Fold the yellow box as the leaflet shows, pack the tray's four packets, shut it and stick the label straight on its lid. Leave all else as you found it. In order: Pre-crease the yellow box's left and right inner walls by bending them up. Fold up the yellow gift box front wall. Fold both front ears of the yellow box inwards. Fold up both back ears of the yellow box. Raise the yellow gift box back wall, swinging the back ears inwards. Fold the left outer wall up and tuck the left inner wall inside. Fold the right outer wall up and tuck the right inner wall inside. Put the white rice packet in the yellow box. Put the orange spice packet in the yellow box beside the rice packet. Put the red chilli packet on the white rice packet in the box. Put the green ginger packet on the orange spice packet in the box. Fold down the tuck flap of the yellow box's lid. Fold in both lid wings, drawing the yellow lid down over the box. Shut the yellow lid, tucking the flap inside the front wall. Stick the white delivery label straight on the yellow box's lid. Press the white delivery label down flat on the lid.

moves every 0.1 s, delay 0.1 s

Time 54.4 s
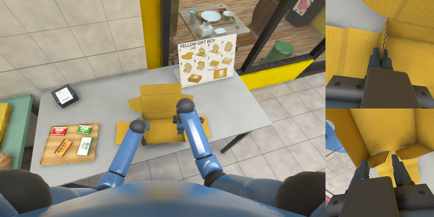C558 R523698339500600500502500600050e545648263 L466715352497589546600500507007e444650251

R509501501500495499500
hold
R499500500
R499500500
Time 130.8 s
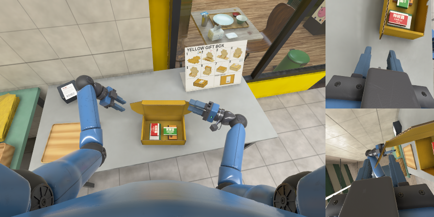C558 R531659353411504545501600493036e553649253 L444679363556583500499500400037e432640287

R517507498516493489500
R511508500517490487500
R510508500517489487500
R510507499517489487500
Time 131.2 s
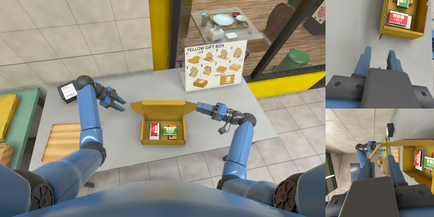C558 R539662352408510538518597517036e557649258 L444679363556583500499500400037e432640287

R510507498517490487500
R510507498517490487500
R510507499517489487500
R510508499517489487500
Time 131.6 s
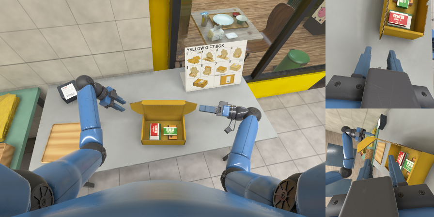C558 R545665352406522525532581549036e562647267 L444679363556583500499500400037e432640287

R510508499516489487500
R510507499516489487500
R510507499517490487500
R510507499517490487500
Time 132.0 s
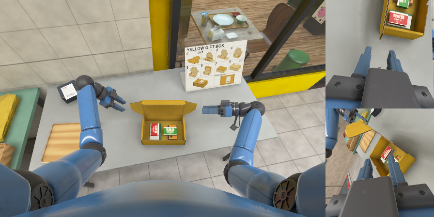C558 R549668351407533517535562570036e564645271 L444679363556583500499500400037e432640287

R510507498517489487500
R509507500516489487500
R507507503515489486500
R505507505514488485500
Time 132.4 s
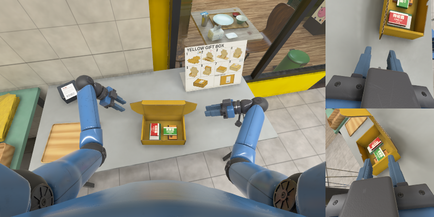C558 R553672351413548513532534589036e565644273 L444679363556583500499500400037e432640287

R503507506513488484500
R501507508512488483500
R501507510511489483500
R500507510511489483500
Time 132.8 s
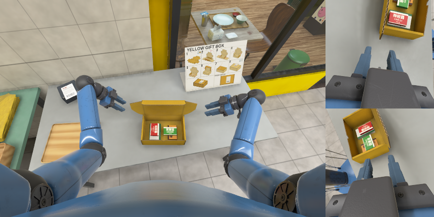C558 R554675355426566509519509598036e565643277 L444679363556583500499500400037e432640287

R499507511509488483500
R497506516502490486500
R494505518495493490500
R495503512495496494500
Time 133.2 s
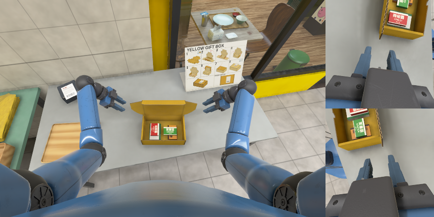C558 R553678361441581503504499600036e563642282 L444679363556583500499500400037e432640287

hold
hold
hold
hold
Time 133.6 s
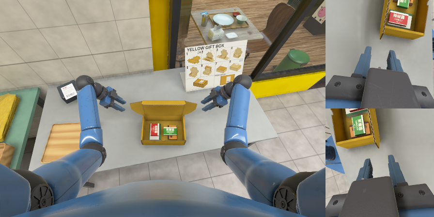C558 R552679363444583499501502600036e563639287 L444679363556583500499500400037e432640286

R500500500
R492501501 L507500501499500500500
R479501502 L521500503498500500500
R471500501499500501500 L530500503498500500500
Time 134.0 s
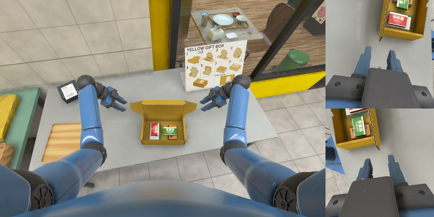C558 R550679363444583499501502600036e562639287 L446679363556583499499499400037e432640287

R469500500 L532500501
R476500500 L524499499
R489499500 L511499499
hold
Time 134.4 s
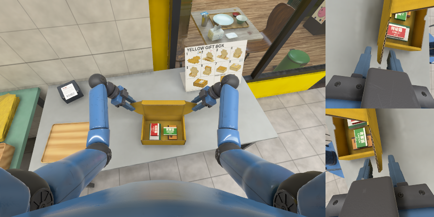C558 R538679363444583498501503600036e558640286 L458679364555583498499498400037e437641287

hold
R500500500500500500464 L500500500500500499464
L500500500
hold
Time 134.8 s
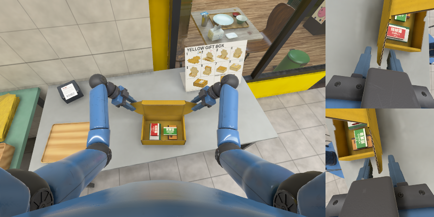C558 R538679363444583498501503600036e558640286 L458679364556583498499498400037e437641287

hold
hold
hold
hold
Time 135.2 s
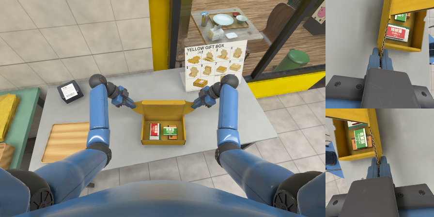C558 R538679363444583498501503600006e557640286 L458679364556583498499498400007e437641287

hold
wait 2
R499499496501508500500 L500500496501492501500
R499499492502515500500 L501500492501484501500
R498500489502518500500 L501500489501482500500
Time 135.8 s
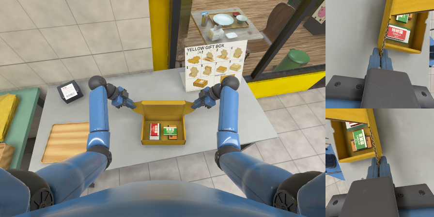C558 R538679362444583504510502600006e557641283 L458679362556583503508498400006e437642284

R498500489501518500500 L502500490502482500500
R497500491501518500500 L503500491502482500500
R496500492501519500500 L504500492501482500500
R495500492501518500500 L505500492501482500500
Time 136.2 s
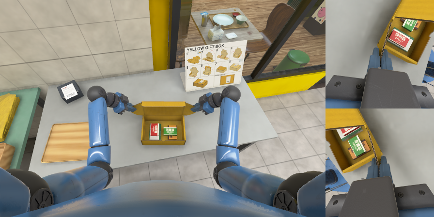C558 R538679358448583521537500593006e555646271 L459679359552583520535501406006e439647271

R494500492501518500500 L506500492501482500500
R494500492502518501500 L506500491502482499500
R494500492502518501500 L507501491503482499500
R493501491502518501500 L507501492503482499500
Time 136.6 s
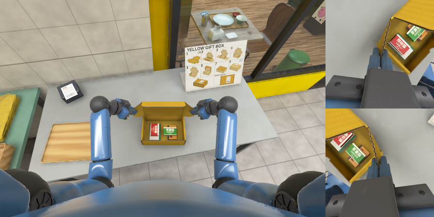C558 R536679355456582537561498579006e552649258 L460679355545582536560503420006e441649258

R493501492503518501500 L507501492503482499500
R493501493503517501500 L507502493503482499500
R493501493503517501500 L507502494503483499500
R492502493503518501500 L507502493503483498500
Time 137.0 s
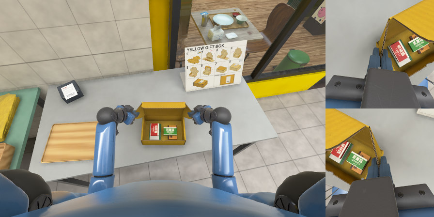C558 R534680352467579551581496559006e550650245 L463679352534579551580505440006e443650246

R492502493504518502500 L507503493503482498500
R492503493505517502500 L508504493504482498500
R492503493505517502500 L508504493505483498500
R492504494505517503500 L508504494506483497500
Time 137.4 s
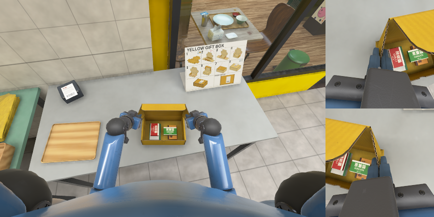C558 R530680349480575563594495534006e552649234 L466680349520575563593505464006e441649235

R492504495506517503500 L508504495505483497500
R492504495505517503500 L508505495505484497500
R492504495505516504500 L508505496505484496500
R492505496506516504500 L508506496506483496500
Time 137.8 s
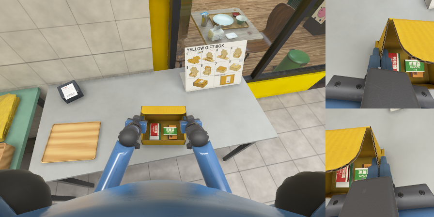C558 R527682346495568573600498508006e556648229 L469682347506568573599502490006e436648230

R493506495507515504500 L507507495507484496500
R496509493511511503500 L505510493511489497500
R498512492515506502500 L503513492515494498500
R498515490517503501500 L502515490517498499500
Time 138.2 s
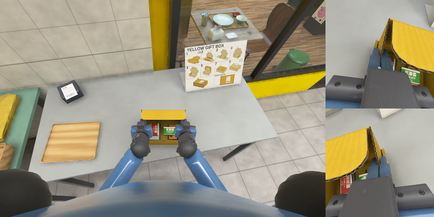C558 R525684343507556582599504489006e562647227 L471684343494556583599496510006e431647229

R499515490517501500500 L501516491517500499500
R499516492517500500500 L501517492518500500500
R499517493517500500500 L501518493518500500500
R500517494518500500500 L501518494517500500500
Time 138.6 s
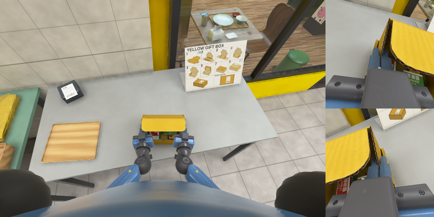C558 R525691339509532594599507489006e568646226 L471691339493531595599493510006e425646228

R500515495517500500500 L501516495516500500500
R499508497510499501500 L501509498510501500500
R499502500
L501500500
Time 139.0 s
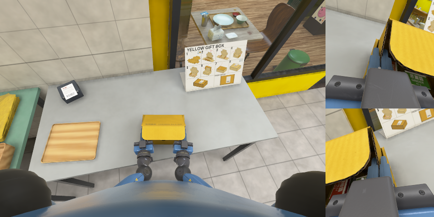C558 R524696336508513599599510491006e567647229 L471696337494513599599491508006e426647231

L501500500500500500500
hold
R500499500500500499514 L500500500
hold
hold
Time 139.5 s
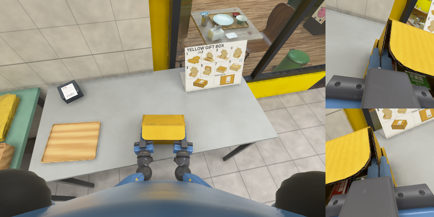C558 R524696337508513599599509491006e567647229 L471696337494513599599491508006e426647232

hold
hold
hold
R500500497
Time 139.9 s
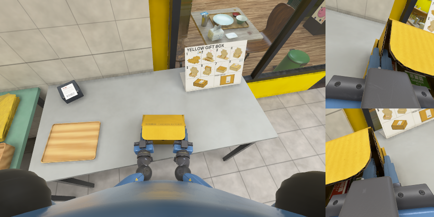C558 R524696337508513599599509491020e567647229 L471696337494513599599491507006e426647232

R501498482500497497500
R504495468498495494500
R514492473490495494500
R521489485483495494500
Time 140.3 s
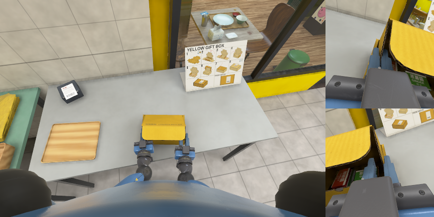C558 R526695328504516599600503496020e574645226 L472696337494513599599491507006e426647231

R519488493482496495500
R514490497485497496500
R513490500487497496500
R511490500487495494500
